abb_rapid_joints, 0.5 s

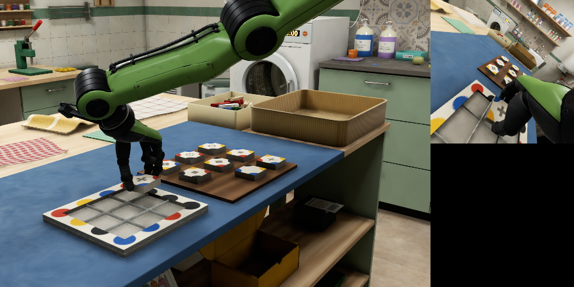R joints 40 37 24 -100 131, 364 -576 63, -6 2 -100, -96 -26 5, 48, tips 15 14 124, 24 77 125, 6 78 125, -10 43 55. Torso joints 890. Base. Camera 873 186 411, -65 -70 -29, -73 68 0
MoveAbsJ [39.7,37.0,24.2,-100.5,130.7], vmax, fine, tool0;
g_MoveTo 48.1;
Set_thumb [14.8,14.3,124.2];
Set_index [24.1,77.2,125.3];
Set_middle [6.3,77.7,125.3];
Set_ring [-10.4,43.1,55.5];
Set_torso [890.3];
Set_base [0.0,0.0,0.0];

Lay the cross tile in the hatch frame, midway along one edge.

MoveAbsJ [39.8,37.1,24.1,-100.3,130.6], vmax, fine, tool0;
g_MoveTo 33.2;
Set_thumb [16.9,42.7,117.5];
Set_index [22.8,62.6,122.4];
Set_middle [5.8,62.5,121.2];
Set_ring [-10.4,42.9,55.6];
Set_base [79.5,-2.6,-3.9];
